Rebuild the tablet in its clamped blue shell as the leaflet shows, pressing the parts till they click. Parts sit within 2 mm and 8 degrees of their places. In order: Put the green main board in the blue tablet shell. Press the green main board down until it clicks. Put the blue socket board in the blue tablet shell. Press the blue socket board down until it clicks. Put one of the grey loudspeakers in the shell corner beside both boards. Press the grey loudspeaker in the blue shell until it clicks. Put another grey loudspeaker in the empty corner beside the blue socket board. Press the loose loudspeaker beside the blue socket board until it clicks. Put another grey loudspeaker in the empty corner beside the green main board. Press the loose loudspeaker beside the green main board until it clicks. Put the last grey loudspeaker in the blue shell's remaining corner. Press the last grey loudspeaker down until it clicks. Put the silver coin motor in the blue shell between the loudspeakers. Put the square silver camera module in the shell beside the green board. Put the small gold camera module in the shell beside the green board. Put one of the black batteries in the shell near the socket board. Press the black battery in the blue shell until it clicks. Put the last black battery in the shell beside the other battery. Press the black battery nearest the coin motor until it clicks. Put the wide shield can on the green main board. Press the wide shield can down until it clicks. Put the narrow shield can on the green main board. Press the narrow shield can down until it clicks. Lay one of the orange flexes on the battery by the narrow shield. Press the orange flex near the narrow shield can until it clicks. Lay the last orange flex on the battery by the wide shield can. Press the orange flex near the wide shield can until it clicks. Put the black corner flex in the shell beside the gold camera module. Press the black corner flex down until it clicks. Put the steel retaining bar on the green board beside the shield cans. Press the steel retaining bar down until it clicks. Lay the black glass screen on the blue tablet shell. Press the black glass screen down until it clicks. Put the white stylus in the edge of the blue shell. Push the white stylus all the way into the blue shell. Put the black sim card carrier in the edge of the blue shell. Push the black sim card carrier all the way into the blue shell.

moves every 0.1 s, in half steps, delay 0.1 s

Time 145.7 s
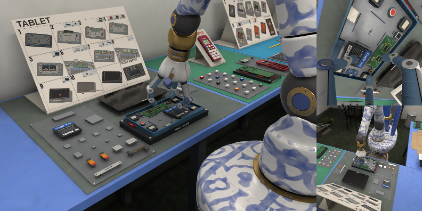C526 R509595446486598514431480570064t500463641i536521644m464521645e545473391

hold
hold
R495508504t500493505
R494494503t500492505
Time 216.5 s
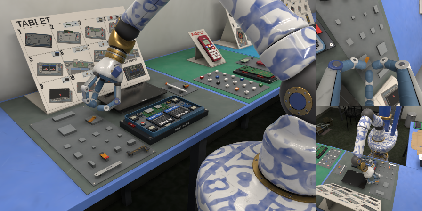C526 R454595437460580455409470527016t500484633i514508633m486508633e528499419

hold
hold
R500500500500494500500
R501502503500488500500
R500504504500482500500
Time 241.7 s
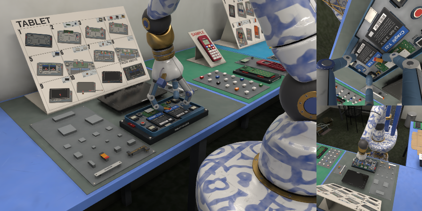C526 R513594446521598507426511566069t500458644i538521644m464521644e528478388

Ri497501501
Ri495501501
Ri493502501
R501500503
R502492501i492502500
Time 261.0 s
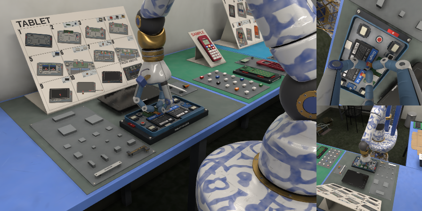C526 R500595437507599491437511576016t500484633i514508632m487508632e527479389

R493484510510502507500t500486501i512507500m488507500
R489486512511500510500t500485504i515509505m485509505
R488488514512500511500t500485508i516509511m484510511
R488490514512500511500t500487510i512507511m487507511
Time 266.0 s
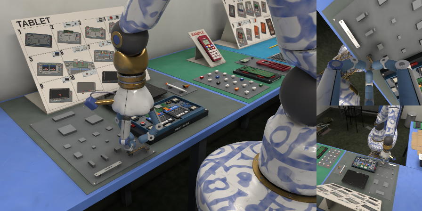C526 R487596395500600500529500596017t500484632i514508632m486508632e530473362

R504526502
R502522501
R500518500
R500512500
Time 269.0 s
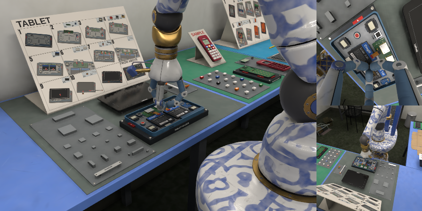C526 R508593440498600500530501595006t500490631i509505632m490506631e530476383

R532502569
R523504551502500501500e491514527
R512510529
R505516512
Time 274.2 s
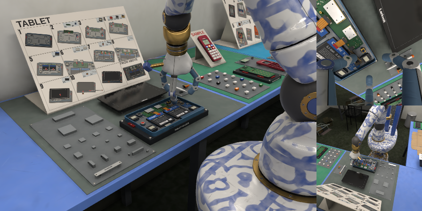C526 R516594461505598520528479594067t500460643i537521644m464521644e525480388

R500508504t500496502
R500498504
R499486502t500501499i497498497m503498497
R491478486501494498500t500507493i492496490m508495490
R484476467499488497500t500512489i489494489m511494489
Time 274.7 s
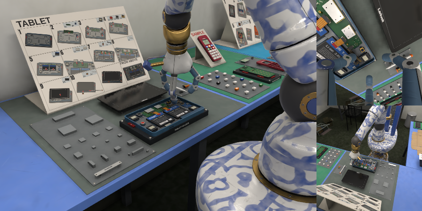C526 R516592462506598521527478594065t500459643i535520643m465520643e526479386

R469488443496480495500t500512491i490494492m510494492
R457500419493472496500i491495497m509495497
R445506399491464495500i494497499m506497499
R440508387489458494500t500502499i495497499m505497499
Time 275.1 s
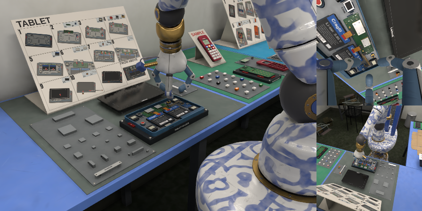C526 R509590448505598518511481598038t500472633i523513633m477513633e529475378

R437508383488458496500t500504499i495497499m505497499
R438508382488458496500t500506500i496497500m504497500e504492462
R438508382488458498500t500506500e501494464
R438510382488456498500t500504500
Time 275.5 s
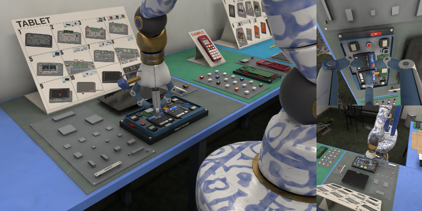C526 R497592427503599513484487598028t500476633i518511632m482511632e530473371

R437508383487456500500t500501499i497498499m503498499
R437508383488458501500t500505496i490495494m510495494
R440508390488460501500t500501500i498499499m502499499
R447506400490464502500i502501501m498502501
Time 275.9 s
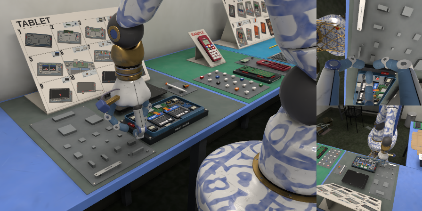C526 R482594399501600506451495587015t500481631i512507630m488507630e529474364

R455506418490470502500
R466504435493476501500i504502502m496502502
R476502456495484502500
R484500474496490503500
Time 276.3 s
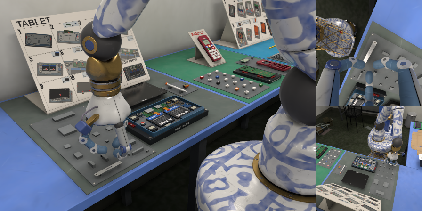C526 R474595383501600501434499575022t500481632i516509632m484510632e526475361

R493502487
hold
R500500500
hold
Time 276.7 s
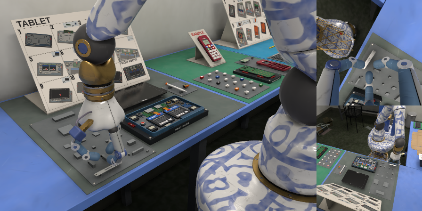C526 R472595381500600500432500573022t500481632i517509633m483509633e526475361

hold
hold
R500512504
R499526506
R499532506
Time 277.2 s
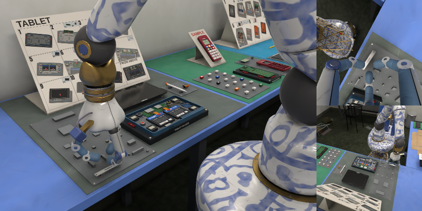C526 R472598382500600500432500573022t500481632i517509633m483509633e524476361

R500530504500498500500
R501526503
R502520501
R500510500
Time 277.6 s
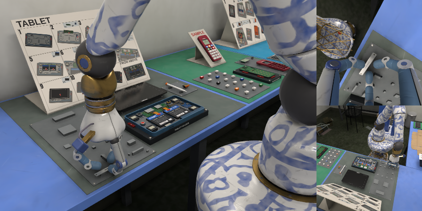C526 R472604382500600500431500573022t500481632i517509633m483509633e520478362

hold
R500500500
Rt500503500i497499500m502499500
Rt500506500i496498500m504498500
Ri496498500
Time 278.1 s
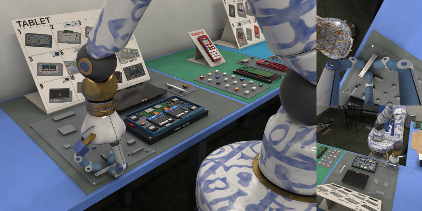C526 R472604382500600500431500573021t500482633i516509633m484509633e520479362

Rt500505500i496497500m504497500
Rt500499500i496497500m504497500
Rt500501498i498498498m502498498
Ri498499498
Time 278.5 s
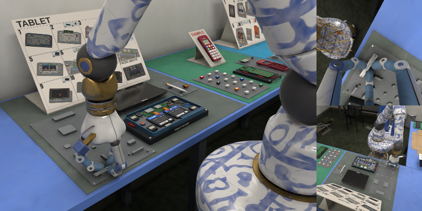C526 R472604382500600500431500573012t500485632i511507632m489507632e520478362

R501500498t500504499i498498498m502498498
hold
Rt500503499
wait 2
R501492498
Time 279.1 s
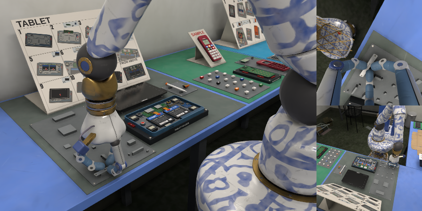C526 R472604382500600500431500573010t500486632i510507632m490507632e520478362

R501482498
R502466501
R502454505
R509454518
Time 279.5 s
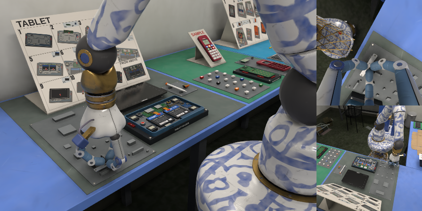C526 R472597382500600500431500573008t500487632i510506631m490506631e525476362

R515466535
R527482561
R536494582t500501500
R544500602e506500532
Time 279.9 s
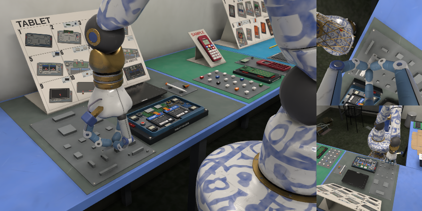C526 R478593393500600500431500573007t500488631i510505631m490505631e529473366

R548500611499500502500m501500500e503502538
R552500616t500501500i499500500
R552500616500500500500
R551500615t500501500
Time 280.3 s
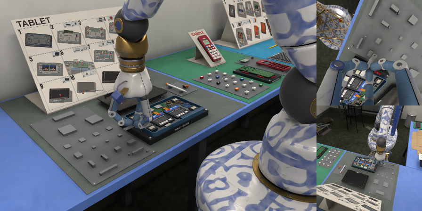C526 R488593417499600498431500573007t500488632i509506631m491506631e530474375

R549500609500500500500i499499499m501499499
R544500597t500501499
R538500583500500500500
R528500562
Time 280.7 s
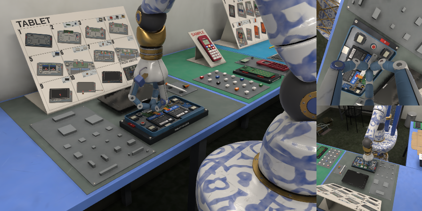C526 R498593437499600497431501573006t500489631i509505631m491506631e529477386

R521504547t500501500i499499500
R511510526
R505514512
R501510503m501499500
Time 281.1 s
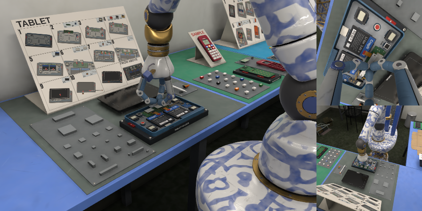C526 R501595444499600497431501573005t500489632i509505631m491505631e528479390

hold
Rt500501500
Ri499499499
hold
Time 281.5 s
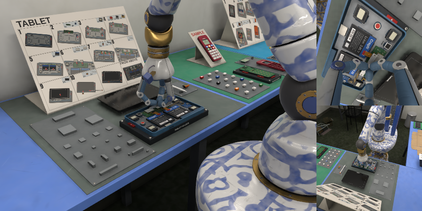C526 R501595444499600498431501573005t500489632i509505632m491505632e528479390

R499506502498502495500t500501499i498499499m501499499
R499512502497502489500
R499516502
R500514500t500501500
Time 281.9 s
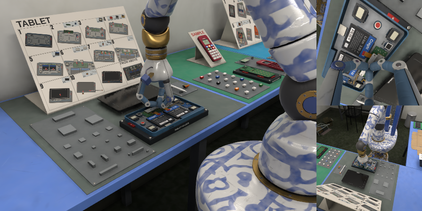C526 R501597444504600496432505573004t500489631i508505631m491505631e525481391

Rt500499500i501500500m499501500
R499502502t500495501i505503501m495503501
Rt500492501i508504501m493504501
R499500502498500499500t500492501i508504501m493504501
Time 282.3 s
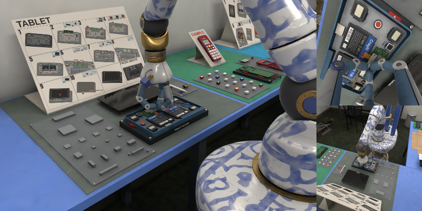C526 R501598444504600496432505573009t500487632i510506632m489506632e525482392

Rt500494501
R500500500
Rt500499500
hold
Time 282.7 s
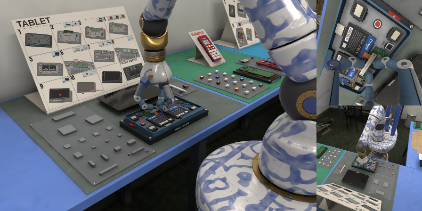C526 R500598444504600495432506573023t500480633i517509633m484509633e524482392

Rt500501500
R499500502
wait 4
R500496500
R500492500
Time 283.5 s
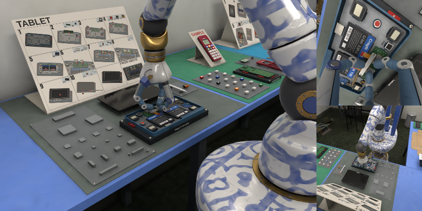C526 R500598444504600495432506573022t500481633i517509633m484510633e524482392

R500484500
R500480500
R499478502504500502500
R496478503505500503500t500497500i502501500m498501500
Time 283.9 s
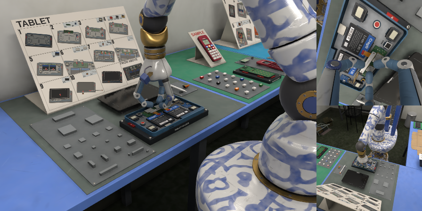C526 R500595444504600496432506573022t500481633i517509633m484510633e526480390

R493478505510500507500t500492500i507504500m493504500
R490482511512500511500t500487501i512507501m488507501
R490486511513500514500t500486505i515509508m485509508
R489486512513500514500t500484511i514509511m485508511
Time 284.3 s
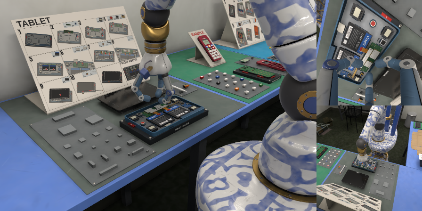C526 R498591446498600503432496573040t500472633i524514633m476514633e530477388

R490486511513500514500
R490488511513500514500
R491490509512500511500m499501502
R494492508509500509500i500500501
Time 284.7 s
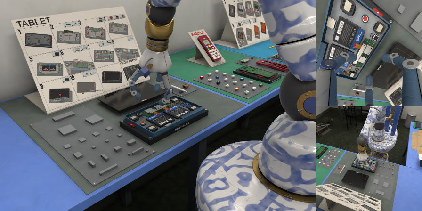C526 R496589449488599512433483572068t500458644i536521644m463521644e534475386

R495494506506500505500
R497496505504500505500
hold
hold
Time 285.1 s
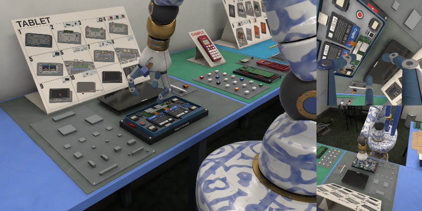C526 R495588450485597516434477571068t500458644i536521644m463521644e535474385

R500508500
R501518498
R501522498
R500522500
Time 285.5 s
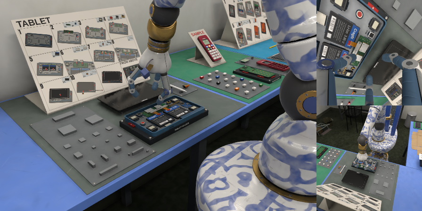C526 R495590450485597516434477571068t500458644i536521644m464521644e534475386

R500520500
R500518500
R500516500
R497518501
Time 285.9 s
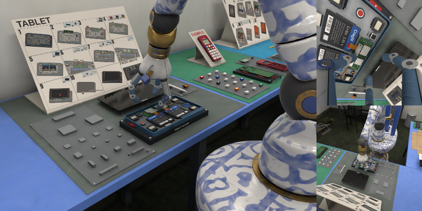C526 R495593450485598516434478572067t500460643i536521644m464521644e532476388

Rt500497502
R496516503
Rt500496503
Rt500495504
